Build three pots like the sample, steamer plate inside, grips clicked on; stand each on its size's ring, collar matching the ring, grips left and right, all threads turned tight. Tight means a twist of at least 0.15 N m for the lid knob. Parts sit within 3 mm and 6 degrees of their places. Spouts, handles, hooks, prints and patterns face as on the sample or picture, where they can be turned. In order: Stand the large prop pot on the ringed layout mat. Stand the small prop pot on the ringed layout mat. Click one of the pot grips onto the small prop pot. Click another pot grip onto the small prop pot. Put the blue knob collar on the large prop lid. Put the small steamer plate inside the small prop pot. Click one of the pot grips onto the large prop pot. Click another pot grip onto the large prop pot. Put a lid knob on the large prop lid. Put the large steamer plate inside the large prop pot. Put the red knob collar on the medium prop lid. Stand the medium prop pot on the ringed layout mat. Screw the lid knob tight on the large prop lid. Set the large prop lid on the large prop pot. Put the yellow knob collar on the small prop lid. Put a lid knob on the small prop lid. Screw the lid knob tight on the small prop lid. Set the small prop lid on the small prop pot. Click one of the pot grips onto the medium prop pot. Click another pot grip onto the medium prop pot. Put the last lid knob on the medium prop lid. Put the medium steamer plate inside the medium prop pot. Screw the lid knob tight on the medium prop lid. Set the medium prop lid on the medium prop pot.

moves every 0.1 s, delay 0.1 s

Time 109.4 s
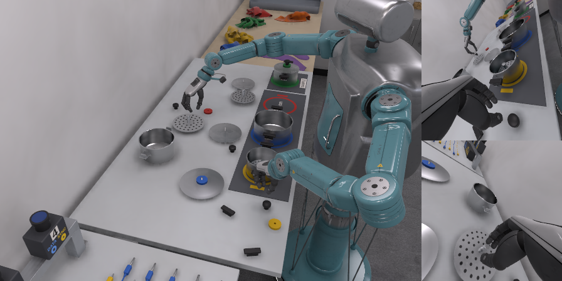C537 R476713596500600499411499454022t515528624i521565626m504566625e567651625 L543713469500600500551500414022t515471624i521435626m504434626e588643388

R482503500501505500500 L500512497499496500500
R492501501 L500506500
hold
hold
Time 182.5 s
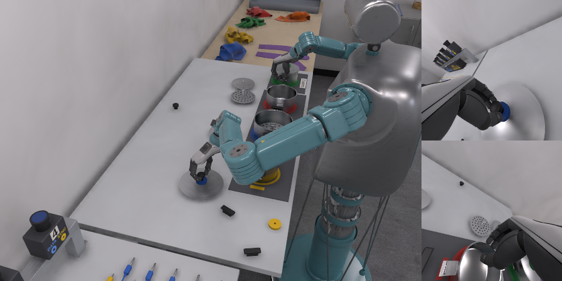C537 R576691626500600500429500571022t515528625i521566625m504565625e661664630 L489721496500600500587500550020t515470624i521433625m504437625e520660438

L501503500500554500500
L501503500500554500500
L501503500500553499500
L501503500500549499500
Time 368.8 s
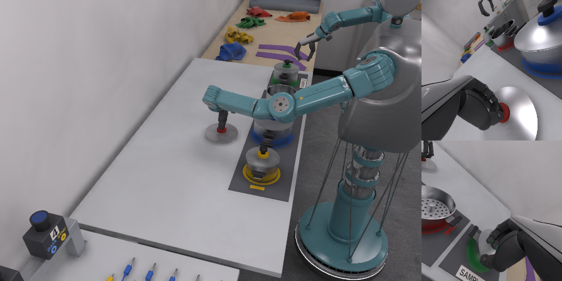C537 R615691681500600500407500537026t515526624i521567625m504567625e708638691 L509722577500600500471500404019t518470624i523436625m504436625e560666520

L502503499499514500500
L502503499499506500500
hold
hold
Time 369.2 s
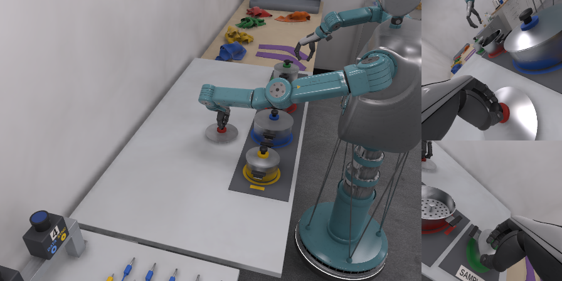C537 R615691681500600500407500537026t515526624i521567625m504567625e708638691 L509722578500600500457500410020t517470624i523436625m504436625e558658531

L500497500
L500489500
L500474500500501500500m501513495
L501462500
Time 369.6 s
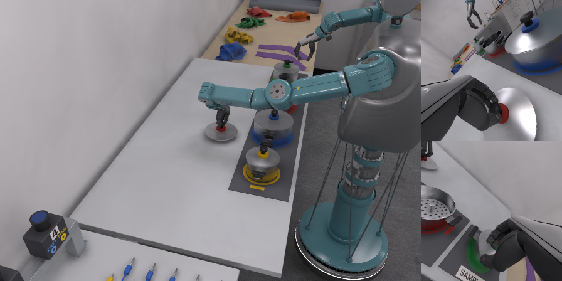C537 R615691681500600500407500537026t515526624i521567625m504567625e708638691 L509719577500600500456500410020t512470623i523437625m504434626e558658529

L502458501
L505461504500499500500t507469487m500515493
L515467514
L527474524500498499500
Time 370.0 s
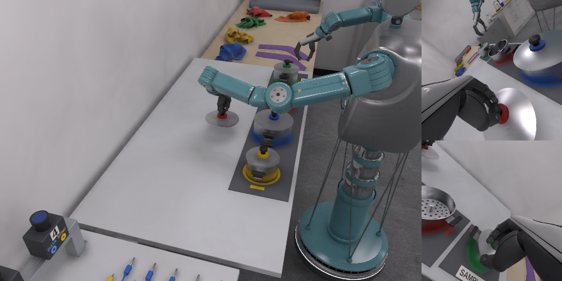C537 R615691681500600500407500537026t515526624i521567625m504567625e708638691 L511702579499600500457499410019t511470623i523437625m504434626e557657522

L536481531500497499500e505512492
L540486535500497500500e505512497
L542490537501497500500t508468487e505512503
L543492538501497499500
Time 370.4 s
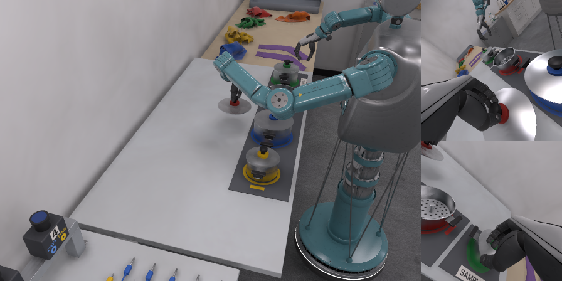C537 R615691681500600500407500537026t515526624i521567625m504567625e708638691 L526694592499600499460499408019t512470623i523437625m504434625e558662520

L543493537501497499500
L543494537500497500500
L542495537500497500500
L543496537
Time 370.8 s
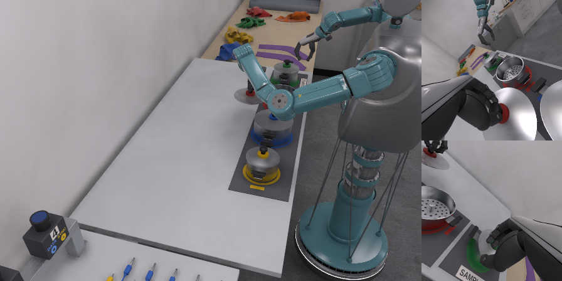C537 R615691681500600500407500537026t515526624i521567625m504567625e708638691 L544692608499600500464499407020t514471624i523437625m504435625e561666525

L542497537501498499500
L542498537501497499500
L543498538500497500500
L542497537500497500500t506467486i497521491m501512495
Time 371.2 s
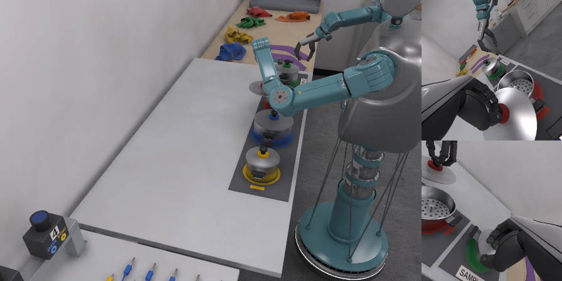C537 R615691681500600500407500537026t515526624i521567625m504567625e708638691 L562691623500600500468500405020t515471624i523437625m504435625e564668535

L539498534501497500500
L534499529501498500500
L524499521
L515499513500499500500
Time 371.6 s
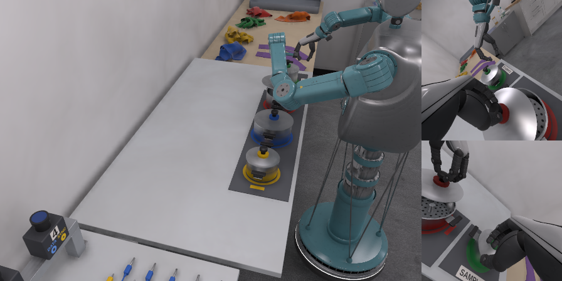C537 R615691681500600500407500537026t515526624i521567625m504567625e708638691 L578690637500600500471500404020t515471624i522437625m505435625e570668547

L507500506
hold
hold
hold
hold
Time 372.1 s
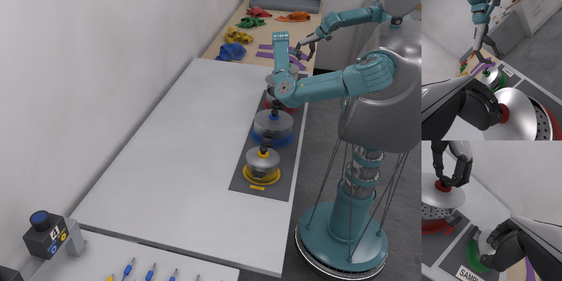C537 R615691681500600500407500537026t515526624i521567625m504567625e708638691 L580690639500600500472500404020t515471624i522437625m505435625e572668551

L501505498t507467486
L503512495501500500500
L505521493
L507526492501500499500
L505523494
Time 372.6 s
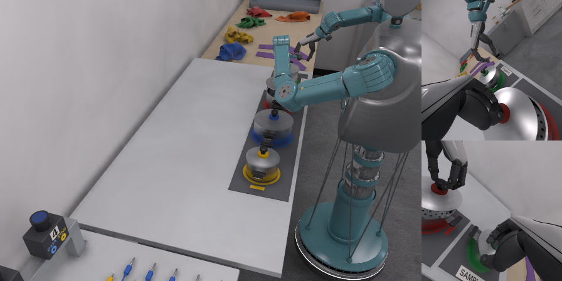C537 R615691681500600500407500537026t515526624i521567625m504567625e708638691 L582695638500600501472501404020t518471624i522436625m505437625e572672548

L502516498
L500511500t502467486
L500509500
hold
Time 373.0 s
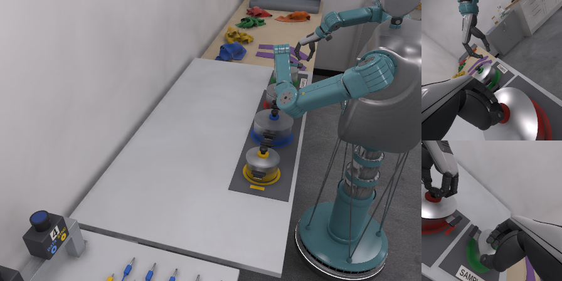C537 R615691681500600500407500537026t515526624i521567625m504567625e708638691 L583703636501600502472502404020t519471624i522436625m505437625e574676545

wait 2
Lt501482495i499511496m500505498
Lt500499500i500500501m500501500
Lt500501500i500499500m500499500
Lt500501500i500499500m500499500
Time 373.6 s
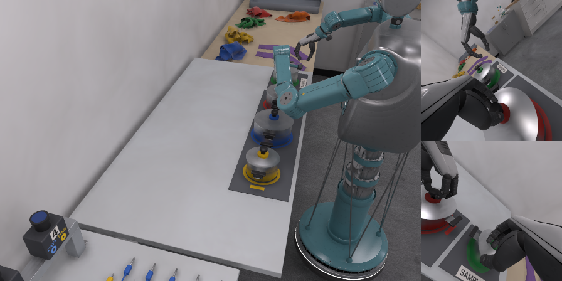C537 R615691681500600500407500537026t515526624i521567625m504567625e708638691 L583703636501600502472502404022t518473624i522435626m504436625e574676545

Lt500501499i500498499m500498499
Lt500502500i500498500m500497500
Lt499508500i500492500m500491500
L499501500t498507500i499493500
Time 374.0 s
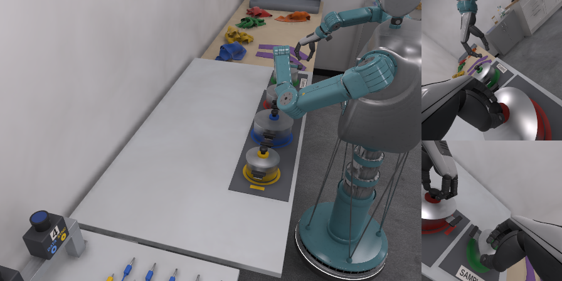C537 R615691681500600500407500537026t515526624i521567625m504567625e708638691 L583704636501600502472502404028t518475624i522432625m504433625e574676545

Lt498504500i499496500m500495500
L500500500t498500500
hold
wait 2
L500494500t499503500i500497500m500497500
